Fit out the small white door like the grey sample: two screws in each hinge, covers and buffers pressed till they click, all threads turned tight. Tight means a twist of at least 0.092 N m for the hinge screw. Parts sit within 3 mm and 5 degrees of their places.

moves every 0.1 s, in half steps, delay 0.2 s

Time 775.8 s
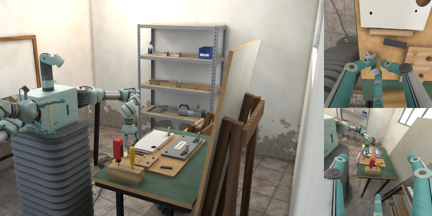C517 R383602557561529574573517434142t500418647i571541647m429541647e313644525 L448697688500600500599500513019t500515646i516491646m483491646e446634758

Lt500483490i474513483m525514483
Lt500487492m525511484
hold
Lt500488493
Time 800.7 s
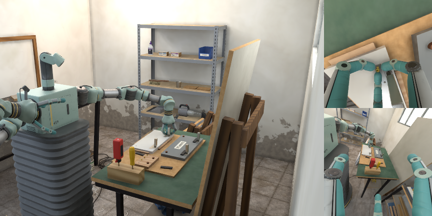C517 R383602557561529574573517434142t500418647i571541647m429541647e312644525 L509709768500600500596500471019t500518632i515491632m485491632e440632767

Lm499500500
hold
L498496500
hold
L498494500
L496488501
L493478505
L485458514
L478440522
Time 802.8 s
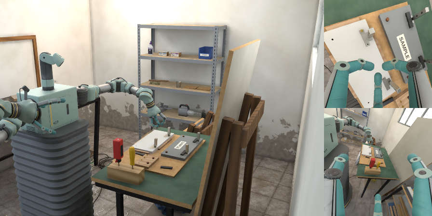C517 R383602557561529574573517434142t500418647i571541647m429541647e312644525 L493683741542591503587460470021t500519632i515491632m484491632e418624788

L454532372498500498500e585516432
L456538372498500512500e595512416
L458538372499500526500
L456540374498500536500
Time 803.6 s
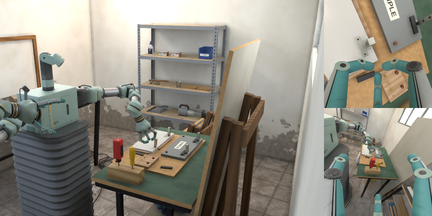C517 R383602557561529574573517434142t500418647i571541647m429541647e312644525 L477695692533594502590469471020t500519632i515491632m485491632e447630757

L464538394497500538500
L471532413498502532500
L480524442498500522500
L488516465498500514500
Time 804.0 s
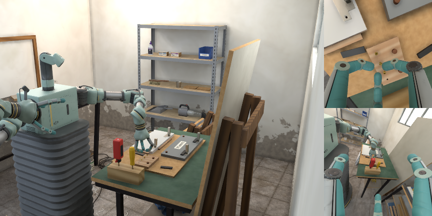C517 R383602556561529574573517434142t500418647i571541647m429541647e312644525 L470702671508600501595492471020t500519632i515491632m485491632e455635739

L492508486
hold
L498500502
hold
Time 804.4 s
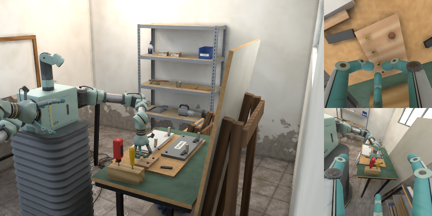C517 R383602556561529574573517434142t500418647i571541647m429541647e312644525 L468705665500600500596500471020t500519632i515491632m485491632e456637734

hold
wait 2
L499498506
L501498506
hold
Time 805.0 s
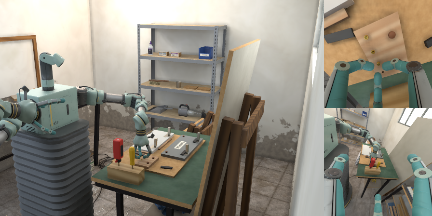C517 R383602556561529574573517434142t500418647i571541647m429541647e312644525 L468706665500600500596500471020t500519632i515491632m485491632e456637734

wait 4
L498498502
hold
hold
L500502502
L500506502
L502512500
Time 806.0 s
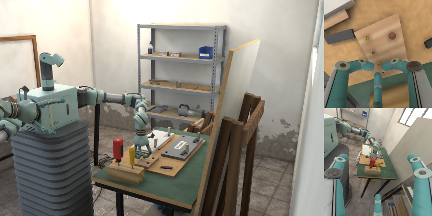C517 R383602556561529574573517434142t500418647i571541647m429541647e312644525 L468706665500600500596500471020t500519632i515491632m485491632e456637734

L502514500
L502516500
L500514502
L498512502
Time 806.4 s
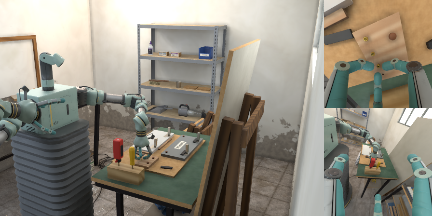C517 R383602556561529574573517434142t500418647i571541647m429541647e312644525 L468708665500600500596500471020t500519632i515491632m485491632e456639734

L498508502
hold
hold
Lt500496500i497502500m503502500
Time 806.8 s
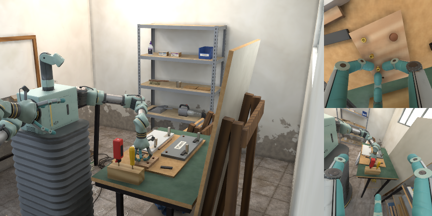C517 R383602556561529574573517434142t500418647i571541647m429541647e312644525 L468710665500600500596500471020t500519632i515491632m485491632e456640734

Li496502500m504503500
Lt500496500
Lt500496501i496502501m504502501
L499500504t500496501i496502501m504502501
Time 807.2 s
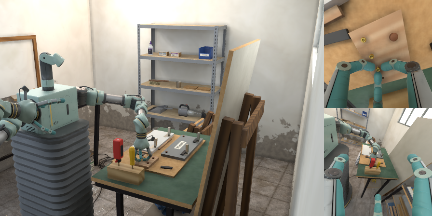C517 R383602556561529574573517434142t500418647i571541647m429541647e312644525 L468710665500600500596500471013t500515632i512493632m488493632e456640734

Lt500496500i496502500m504502500
Lt500495500i496503500m504503500
Lt500499499i498502499m502501499
hold
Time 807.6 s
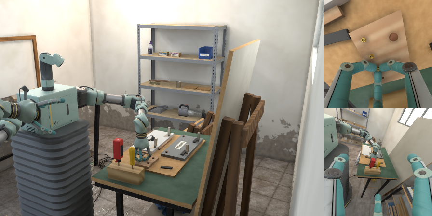C517 R383602556561529574573517434142t500418647i571541647m429541647e312644525 L468710665500600500596500471006t500511633i509494633m491495633e456640734

Li499501498m501501498
hold
hold
hold
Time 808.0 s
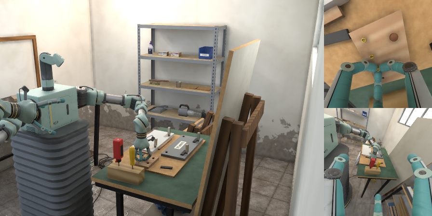C517 R383602556561529574573517434142t500418647i571541647m429541647e312644525 L468710665500600500596500471006t500511632i509494632m491495632e456640734

L498494502
L498490502
L498484502
L499482504
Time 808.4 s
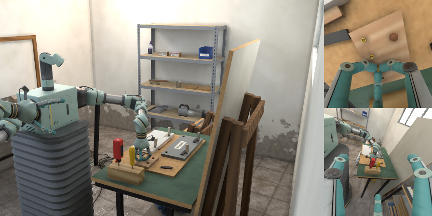C517 R383602556561529574573517434142t500418647i571541647m429541647e312644525 L468710665500600500596500471006t500512632i509494632m491495632e456640734

L501480508
L503478517
L506468534
L510458555
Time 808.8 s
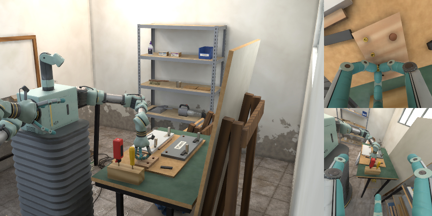C517 R383602556561529574573517434142t500418647i571541647m429541647e312644525 L468707666500600500596500471006t500512632i509494632m491495632e456638735

L514448580
L517442599
L521438609
L520436613
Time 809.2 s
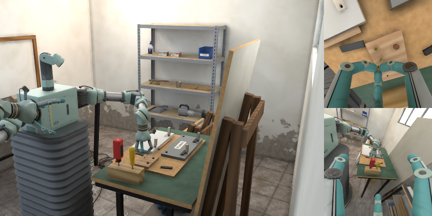C517 R383602556561529574573517434142t500418647i571541647m429541647e312644525 L471699678500600500596500471006t500512632i509494632m491495632e453633746

L522438614
L520442613
L522456612
L523474610
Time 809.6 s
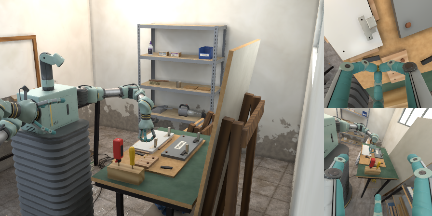C517 R383602557561529574573517434142t500418647i571541647m429541647e312644525 L474690695500600499596500471006t500512632i509494632m491495632e447627758

L526504604
L528530594
L530560572
L528576546
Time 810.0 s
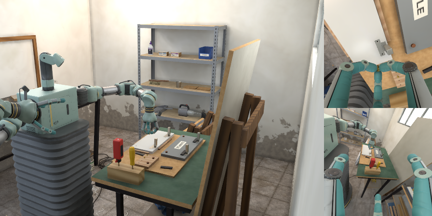C517 R383602557561529574573517434142t500418647i571541647m429541647e312644525 L479688715500600499596500471006t500512632i509494632m491495632e436625772

L525582517
L519574495e523520474
L513556486
L508536487
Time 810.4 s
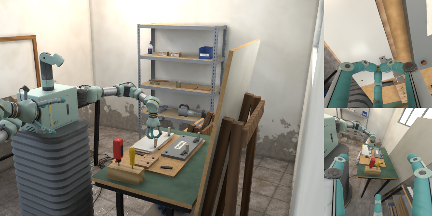C517 R383602557561529574573517434142t500418647i571541647m429541647e312644525 L484701721499600500596501471006t500512632i509494632m491495632e437629771

L503516492
L498506498
hold
hold
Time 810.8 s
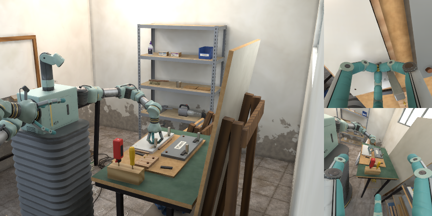C517 R383602557561529574573517434142t500418647i571541647m429541647e312644525 L485706719500600500596500471006t500512632i509494632m491495632e439630769

hold
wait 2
L498496500
hold
hold
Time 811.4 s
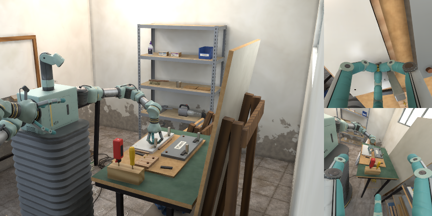C517 R383602557561529574573517434142t500418647i571541647m429541647e312644525 L485707719500600500596500471006t500512632i509494632m491495632e438630769

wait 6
L498498500
L496500499
L496502499
L496504499
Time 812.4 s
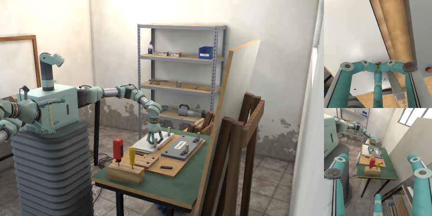C517 R383602557561529574573517434142t500418647i571541647m429541647e312644525 L485707719500600500596500471006t500512632i509494632m491495632e439630769

L498504500
Lt500499499i499501500m501500500
hold
hold
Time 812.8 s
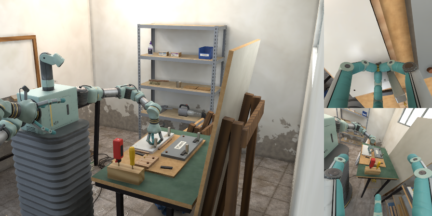C517 R383602557561529574573517434142t500418647i571541647m429541647e312644525 L485708718500600500596500471006t500512632i509494632m491495632e439630769

L498500502
L498502502
L498504502
hold
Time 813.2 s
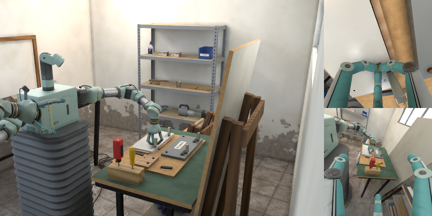C517 R383602557561529574573517434142t500418647i571541647m429541647e312644525 L485708719500600500596500471006t500511632i510494633m491494633e439631769

hold
hold
hold
L500496500
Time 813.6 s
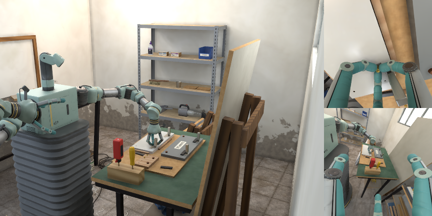C517 R383602557561529574573517434142t500418647i571541647m429541647e312644525 L485708719500600500596500471006t500511632i510494633m491494633e439631769

L498494500
L498490500
L498488502
hold
